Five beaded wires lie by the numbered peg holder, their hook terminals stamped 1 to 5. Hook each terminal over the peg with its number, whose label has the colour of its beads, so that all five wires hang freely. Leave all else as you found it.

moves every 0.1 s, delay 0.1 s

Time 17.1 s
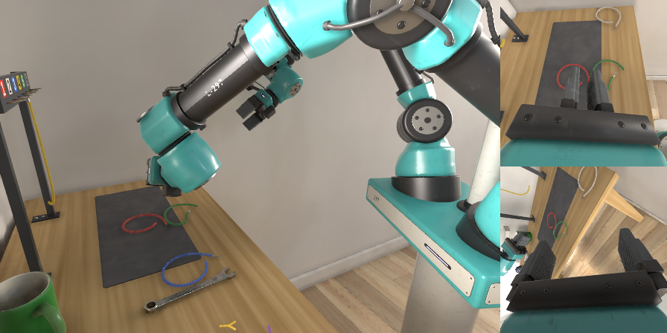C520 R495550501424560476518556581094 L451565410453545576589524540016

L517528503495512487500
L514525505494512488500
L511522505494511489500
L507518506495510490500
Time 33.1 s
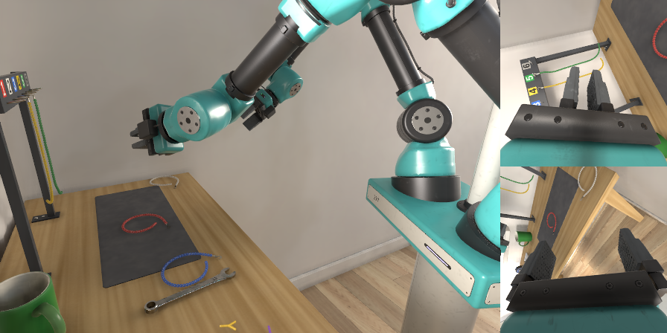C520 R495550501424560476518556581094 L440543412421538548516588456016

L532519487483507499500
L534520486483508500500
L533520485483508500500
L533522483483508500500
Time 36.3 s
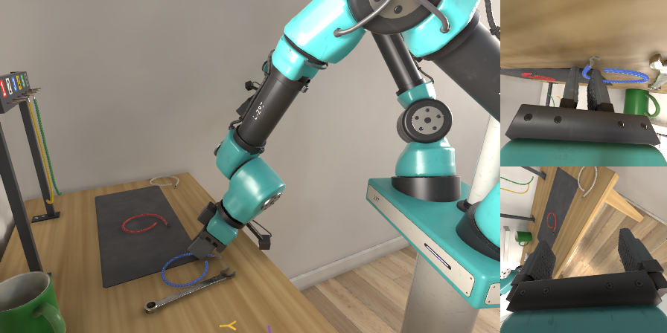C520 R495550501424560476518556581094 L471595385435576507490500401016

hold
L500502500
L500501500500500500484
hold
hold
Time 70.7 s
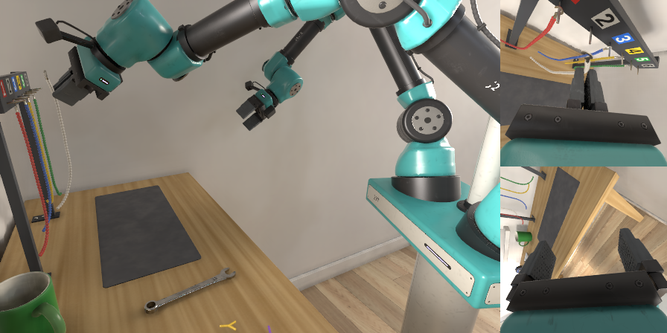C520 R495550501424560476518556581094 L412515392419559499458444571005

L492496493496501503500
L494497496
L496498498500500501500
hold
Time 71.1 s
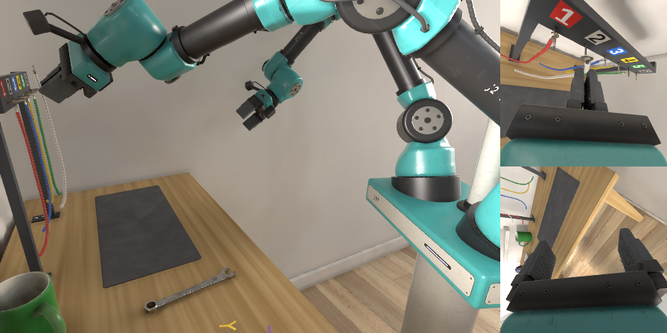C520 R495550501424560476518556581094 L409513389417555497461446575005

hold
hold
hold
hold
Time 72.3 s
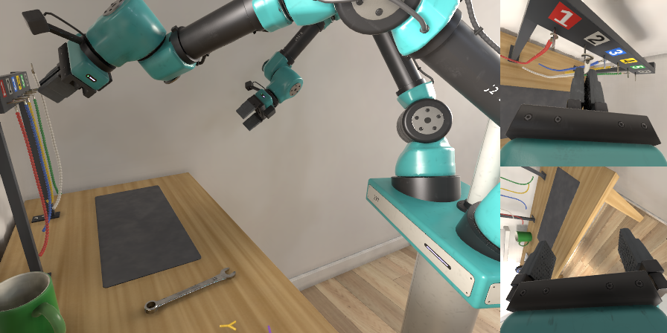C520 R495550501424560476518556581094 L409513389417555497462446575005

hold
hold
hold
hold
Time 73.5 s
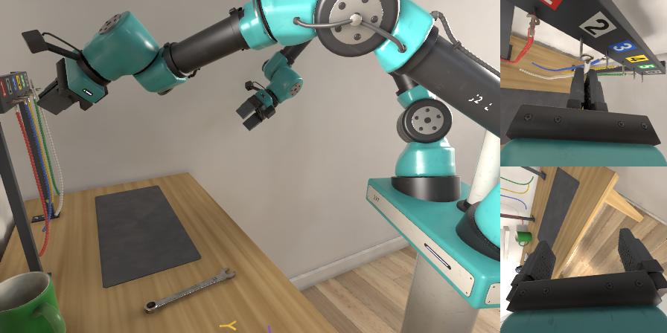C520 R495550501424560476518555581094 L403521394417555497461446575005

L485508498
L491505498
L496504498
L499507499
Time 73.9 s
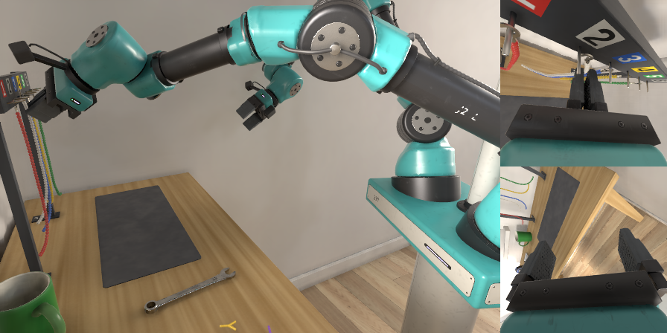C520 R494550501424560476518555581094 L397524394417555497462446575005

L500508499
L500506500
L500504501
L499502502
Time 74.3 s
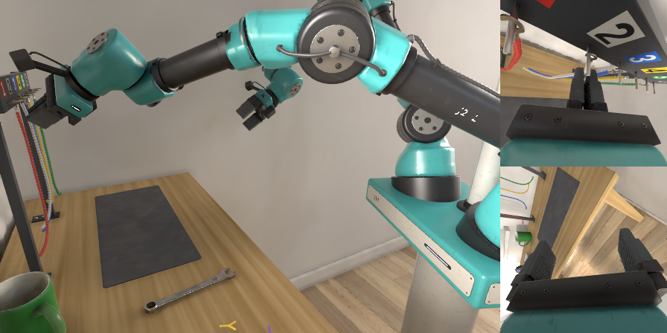C520 R494550501424560476518556581094 L397527394417555497462446575005

hold
hold
L500500500
hold
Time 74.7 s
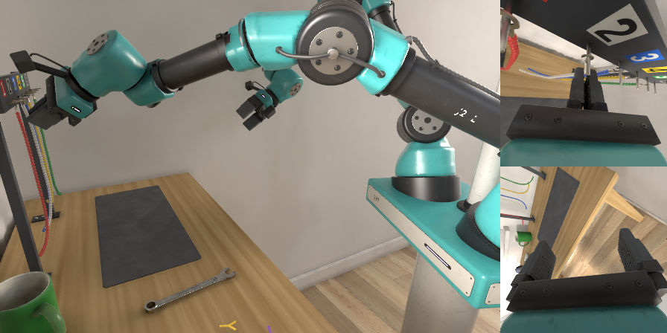C520 R495550501424560476518556581094 L397527394417555497462446575005

hold
hold
hold
hold
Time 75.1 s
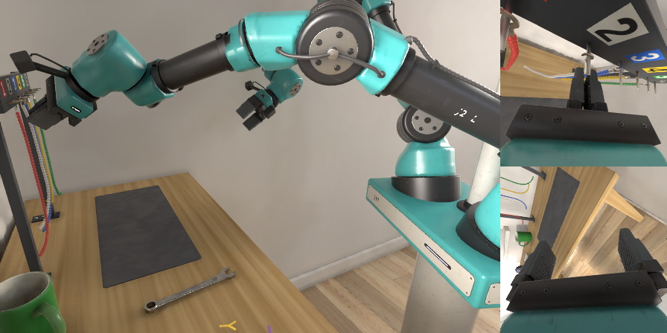C520 R494550501424560476518556581094 L397527394417555497462446575005

hold
hold
hold
hold
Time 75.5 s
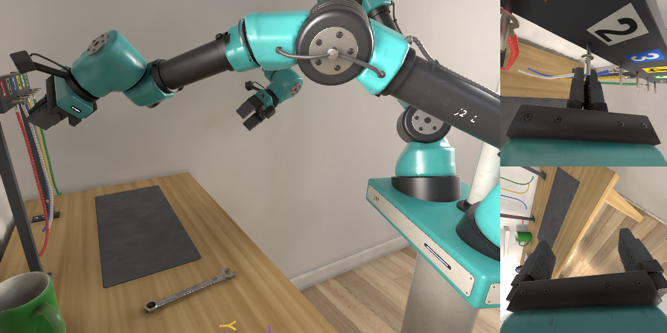C520 R495550501424560476518556581094 L397527394417555497462446575005

hold
hold
hold
hold
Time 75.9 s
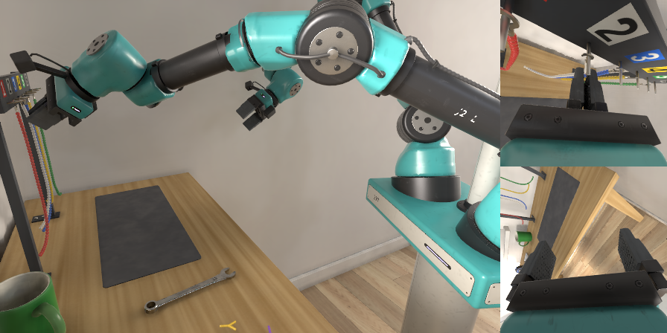C520 R495550501424560476518556581094 L397527394417555497462446575005

hold
hold
hold
hold
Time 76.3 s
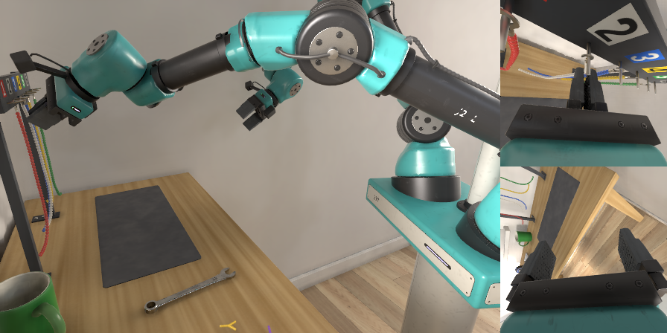C520 R495550501424560476518556581094 L397527394417555497462446575005

hold
hold
hold
L500500500500500500517
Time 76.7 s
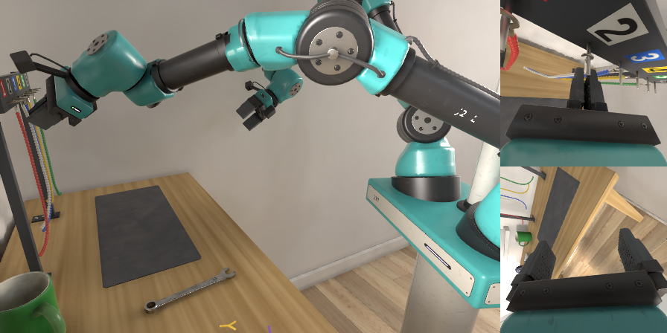C520 R495550501424560476518556581094 L397527394417555497462446575005

hold
hold
hold
hold
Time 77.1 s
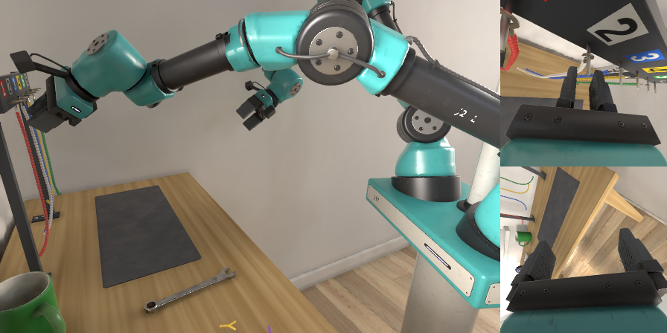C520 R494550501424560476518556581094 L397527394417555497462446575022

L501501499
L502502499
L504502499
L508501501
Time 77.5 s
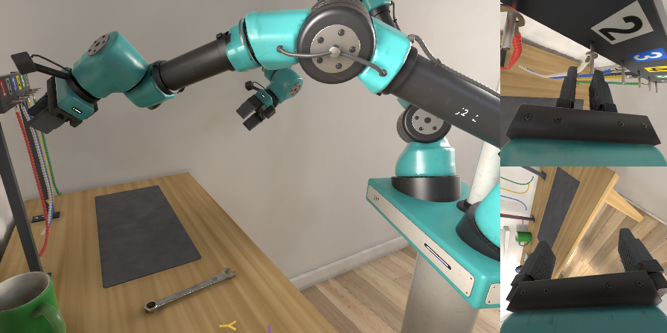C520 R494550501424560476518556581094 L397528394417555497462446575022

L514499503499498500500
L521497506499497500500
L528491507498495501500
L534483504497493501540
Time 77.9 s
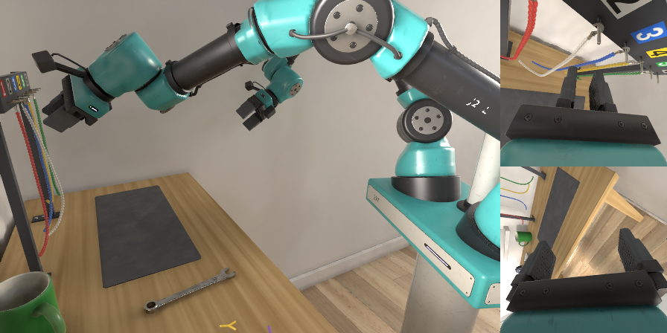C520 R495550501424560476518556581094 L405527396417555493459447574022

L536477501496492501540
L534473496496492501540
L531471493497492500540
L531468491497492500540
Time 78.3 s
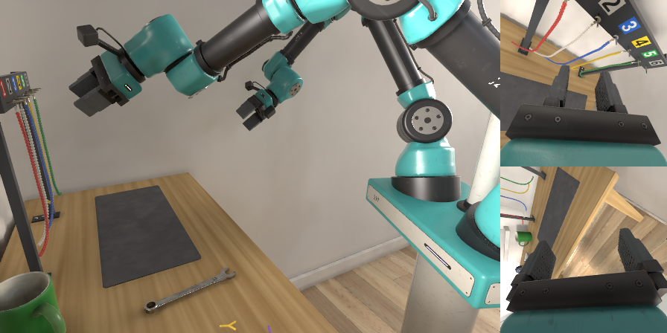C520 R494550501424560476518556581094 L420516395417552480452450571045

L527470491497493500540
L523473490497494500535
L517480493498495500500
L511486495499497500500
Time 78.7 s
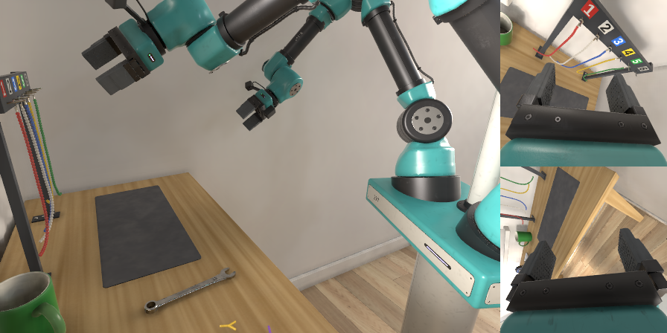C520 R495550501424560476518556581094 L431504391419550470445452568081

L505493498499499500500
hold
L500500500
hold
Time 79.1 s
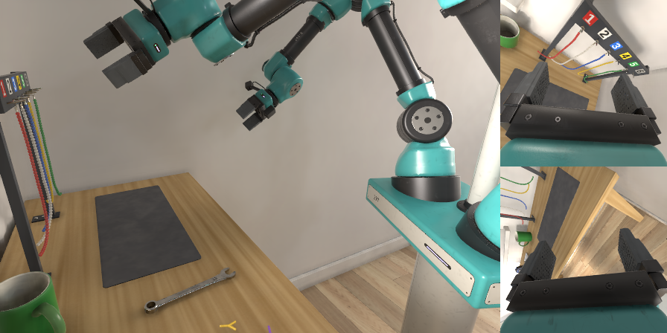C520 R495550501424560476518556581094 L433501390419550468444453568094

hold
hold
hold
hold
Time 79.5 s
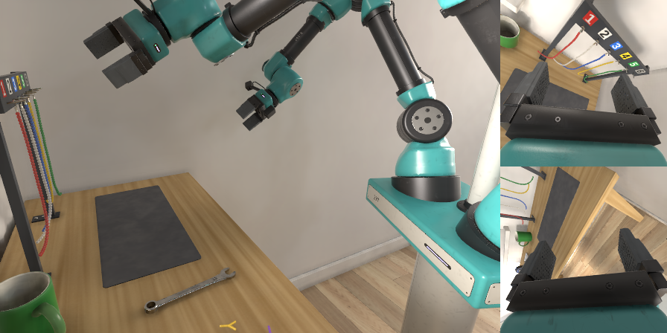C520 R495550501424560476518556581094 L433501390419550468444453568094

hold
hold
hold
hold
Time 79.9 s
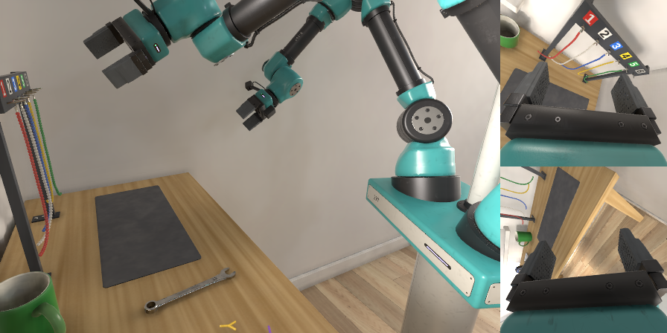C520 R495550501424560476518556581094 L433501390419550468444453568094

hold
hold
hold
hold
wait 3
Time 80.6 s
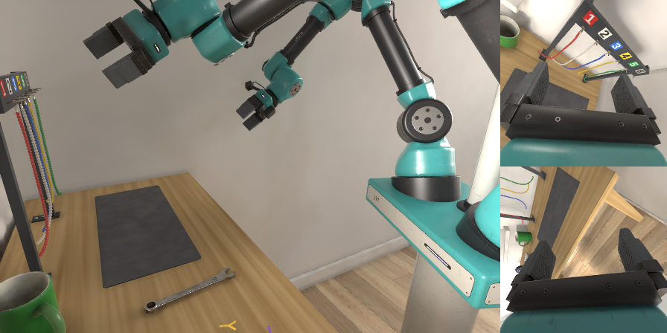C520 R495550501424560476518556581094 L433501390419550468444453568094

hold
hold
hold
hold
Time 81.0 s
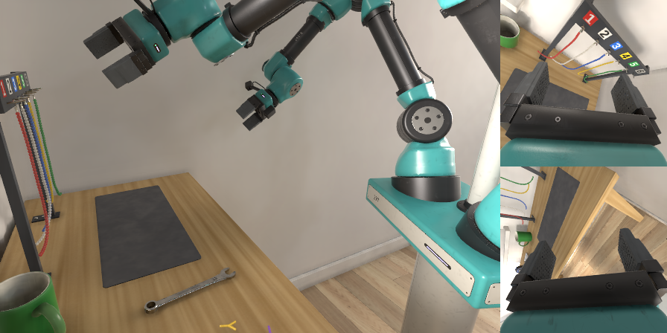C520 R495550501424560476518556581094 L433501390419550468444453568094

hold
hold
hold
hold
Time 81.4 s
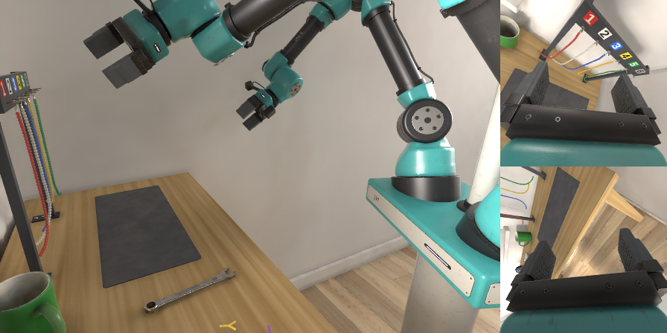C520 R495550501424560476518556581094 L433501390419550468444453568094

hold
hold
hold
hold
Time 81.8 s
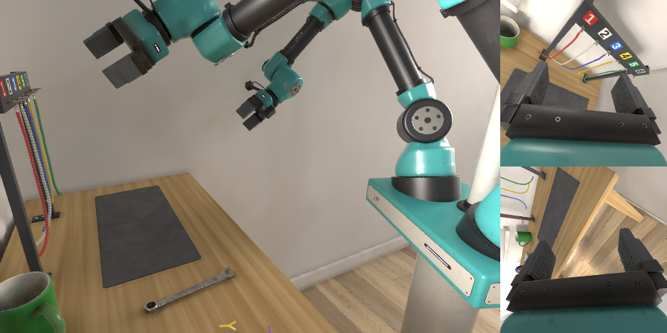C520 R495550501424560476518556581094 L433501390419550468444453568094

done
